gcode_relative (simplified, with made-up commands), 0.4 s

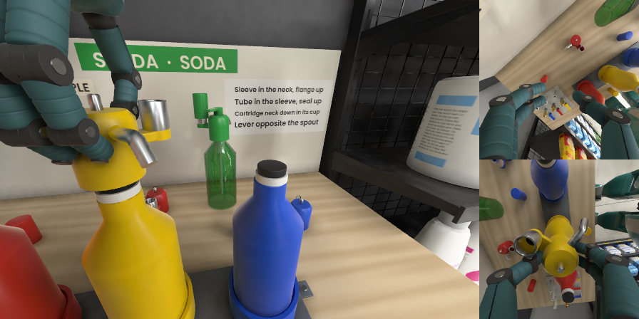R 342 109 270, -1 1 -100, -100 -8 1, 41, tips 0 -29 145, 12 28 146, -12 29 146. L 517 335 360, -1 0 -100, -50 -87 0, 40, tips 0 29 145, 12 -28 146, -12 -28 146. Base. Camera 201 -1 302, 93 -1 -37, -1 -100 0

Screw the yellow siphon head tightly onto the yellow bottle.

T1 G91 G1 X0.5 Y-0.4 Z-20.8 A0.0 B0.0 C0.0 S26.1
T2 G91 G1 X0.0 Y0.0 Z0.0 A0.0 B0.0 C0.0 S40.4
